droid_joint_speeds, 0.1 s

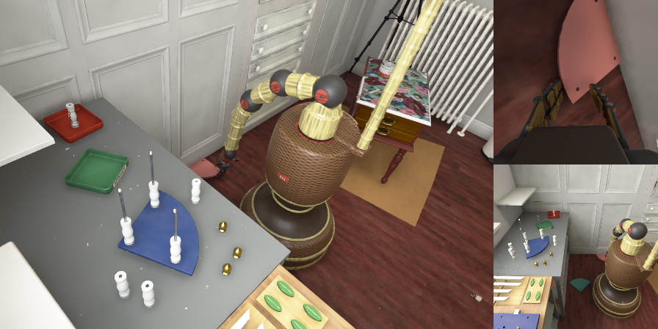R joints 89 109 20 44 27 -17 -89, 1 -554 46, -13 -37 -92, -43 -81 39, 61. Torso joints 23. Base. Camera 1143 456 1628, -59 -41 -70, -67 73 14

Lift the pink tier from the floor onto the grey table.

[0.24, -0.23, 0.41, 0.00, -1.24, -0.49, 1.27, 0.54, 0.000, 0.000, 0.000, 0.00]
